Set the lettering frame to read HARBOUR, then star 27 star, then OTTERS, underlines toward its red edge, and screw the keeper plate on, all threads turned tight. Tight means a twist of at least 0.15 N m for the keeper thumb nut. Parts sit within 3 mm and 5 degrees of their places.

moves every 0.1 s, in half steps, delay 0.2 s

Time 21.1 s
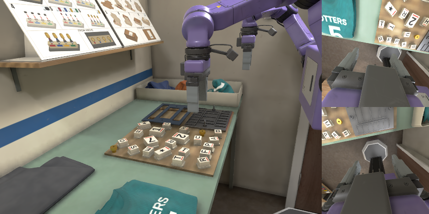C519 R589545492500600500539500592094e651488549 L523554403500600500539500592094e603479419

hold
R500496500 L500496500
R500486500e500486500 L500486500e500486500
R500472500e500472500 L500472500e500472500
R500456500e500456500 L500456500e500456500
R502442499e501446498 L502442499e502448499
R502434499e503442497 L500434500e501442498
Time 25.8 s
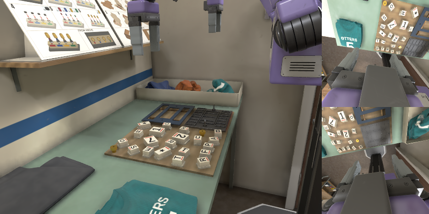C519 R556507505500600500542500591094e621450558 L487516419500600500542500591094e567441431

L503498491
R503498495
hold
hold
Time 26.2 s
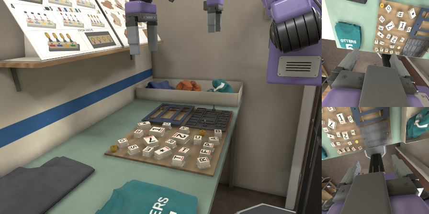C519 R556506505500600500543500590094e621450558 L487516418500600500543500590094e567441431

hold
E497513
E492535
E488554
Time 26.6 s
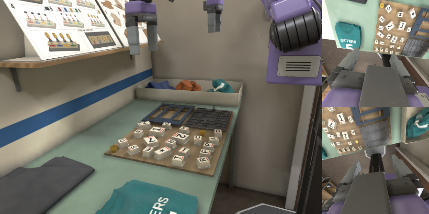C519 R556506505500600500543500590094e621450558 L486516419500600500543500590094e567441431

E487556
E491539
hold
hold
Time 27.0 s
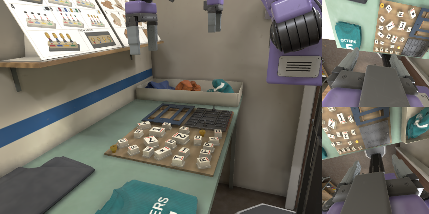C519 R556506505500600500543500590094e621450558 L486516419500600500543500590094e567441431

hold
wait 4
L503508501499502496500
L510528503496506491500
L522556507490514480500e473508496
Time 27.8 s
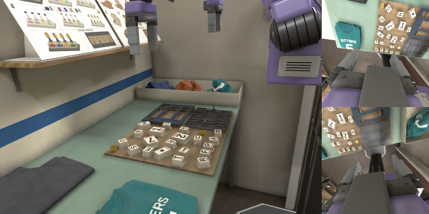C519 R556506505500600500543500590094e621450558 L486516419500600500543500590094e567441431

L537586512486522469500e458512492
L551612515480532459500e442518488
L567634517478542448500e427528488
L584648517475552441500e413538486
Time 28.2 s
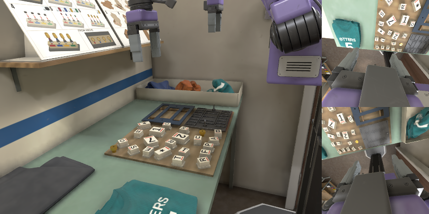C519 R556506505500600500543500590094e621450558 L490525420511599494550499587094e561442430

L598654520476562438500e404550484
L607654523480572437500e398562479
L613650527486582437500e393574473
L612642536495588442500e393586466
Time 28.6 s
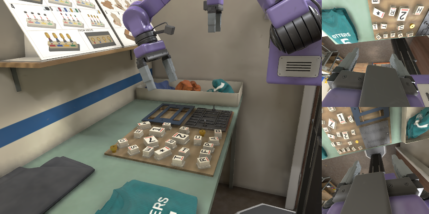C519 R556506505500600500543500590094e621450558 L503548423537589474571491570094e547449428

L608630546506592448500e397596460
L598620559518592457500e404604456
L585608575530588467500e411610448
L569594591541582478500e422616442
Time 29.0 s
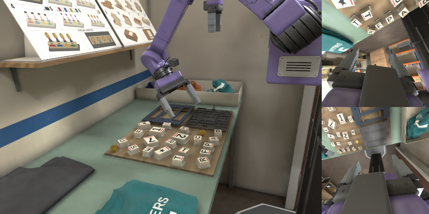C519 R556506505500600500543500590094e621450558 L521571428546574450589466531094e530464422

L552580606551572487500e434616435
L532562616559560497500e447614430
L512544620562548506500e459610428
L492526619563536514500e470602423
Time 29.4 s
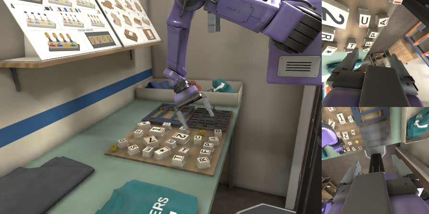C519 R556506505500600500543500590094e621450558 L532586442533579448586452481094e519482414

L472510611562524521500e481594428
L456498598556514523500e489584433
L444488584549506526500e496572433
L442482565542500525500e500562444
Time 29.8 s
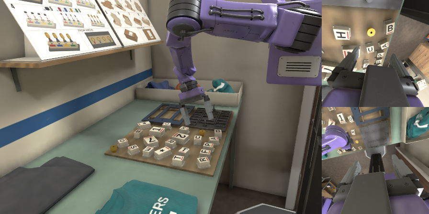C519 R556506505500600500543500590094e621450558 L531591461518594472582470451094e515498403

Re500500500 L444480549535498523500e505550451
L451482534527496520500e505536457
L463486521518496514500e504526473
L476492511
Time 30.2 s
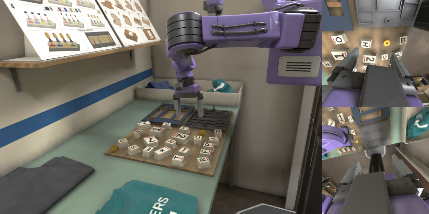C519 R556506505500600500543500590094e621450558 L522588471505600494584492446094e515506395

hold
hold
L498498501501500502500
hold
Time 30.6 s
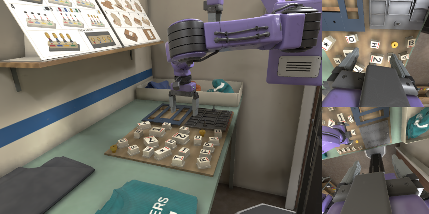C519 R556506505500600500543500590094e621450558 L518587473501600500585499447094e515508393

hold
hold
L501524502500500500460
L501550502500500500460
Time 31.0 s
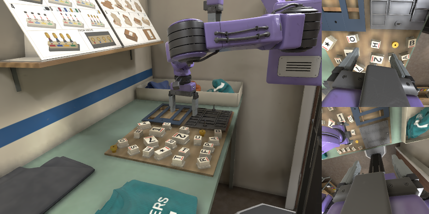C519 R556506505500600500543500590094e621450558 L518587473500600500585500447094e515508393

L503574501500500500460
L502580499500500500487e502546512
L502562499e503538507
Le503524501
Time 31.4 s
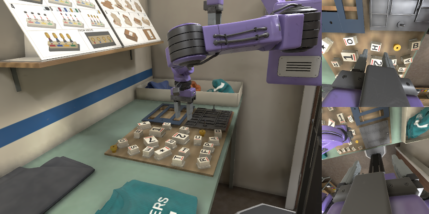C519 R556506505500600500543500590094e621450558 L518596474500600499585500447042e515512395

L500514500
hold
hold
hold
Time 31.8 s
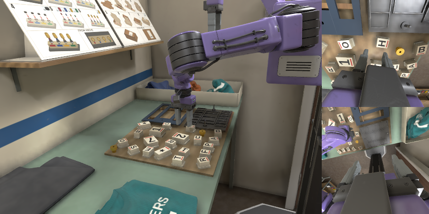C519 R556506505500600500543500590094e621449558 L518600473500600500585500447042e515515395

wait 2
L517494511502498499500
L533490519502496499500
L548494529
L548502531500494500500
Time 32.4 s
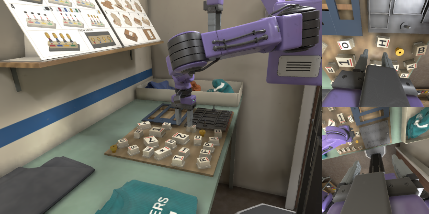C519 R556506505500600500543500590094e621449558 L520600475500600500585500447042e515515396

L536506522
hold
L508502505
hold
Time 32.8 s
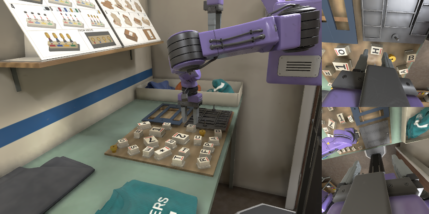C519 R556506505500600500543500590094e621449558 L526600479500600500586500450042e515515401

hold
hold
L500518500
L500536500500498500500e503524503
L501542497
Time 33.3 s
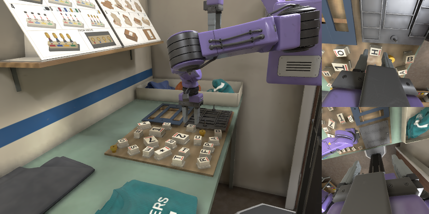C519 R556506505500600500543500590094e621449558 L527600479500600500586500450042e515515401

L502538499
L500524500
hold
hold
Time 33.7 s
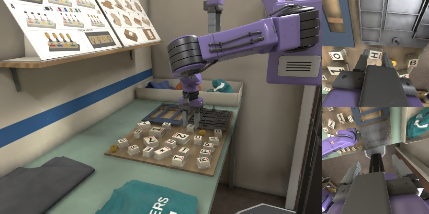C519 R556506505500600500543500590094e621449558 L527606479500600500587500450042e515519402

hold
hold
R495502508 L500500500500500500482
R487504522 L500496500
R472506545 L500480500
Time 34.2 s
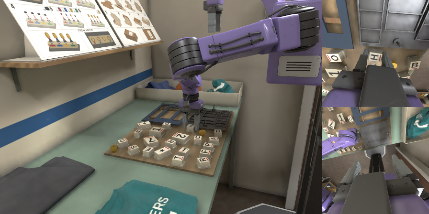C519 R556506505500600500543500590094e621450558 L527607479500600500587500450042e515519402

R458510568 L500460500
R440514594e484532530 L500444500e496472491
R427518612e477540535 L501438504500498500500e495470493
R420520625e472544534 L504448526500492500500e496476519
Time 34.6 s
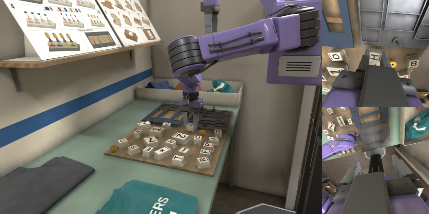C519 R551507512500600500543500590094e619452561 L527604479500600500587500450033e515516401

R417522630e468542527 L508464553500486500500e497486548
R416522633e466542522 L509482574500482500500e500496573
R417522635e460542518 L511496579500482500500e504504578
R417522635e455542511 L509500561
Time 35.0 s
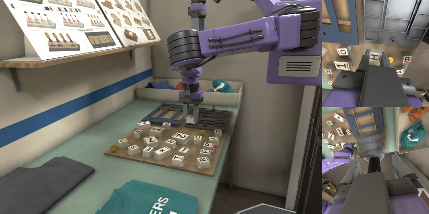C519 R539510531500600499543500590094e614459566 L527596483500600500589500455033e515513406

R417522630e448542505
R425520617 L503500514502496499500
R434516601
R450512577
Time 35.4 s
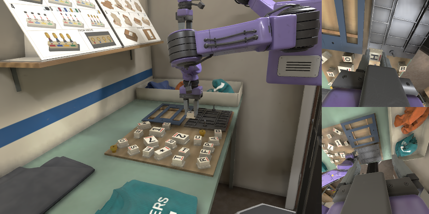C519 R526514552501600499543500590094e607466567 L529596492500600500592500461033e515514414

R465508554
R480504531
R491502514
hold
